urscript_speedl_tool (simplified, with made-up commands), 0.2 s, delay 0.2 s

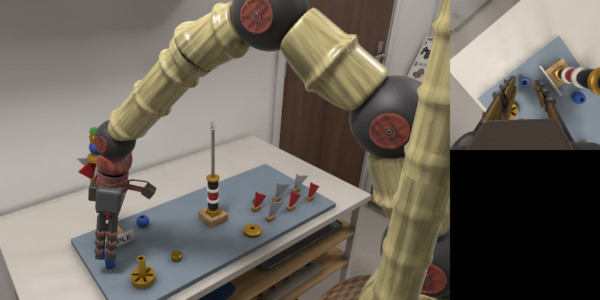R -269 607 718, -17 98 0, -5 -1 100, 44. Base. Camera 1471, 0 44 90, 100 -1 0

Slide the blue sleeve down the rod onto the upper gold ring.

speedl(in_tool([-0.004, 0.001, 0.029, 0.00, 0.00, 0.00]), a=5)
rq_move(170)
set_base([0.000, 0.000, 0.00])
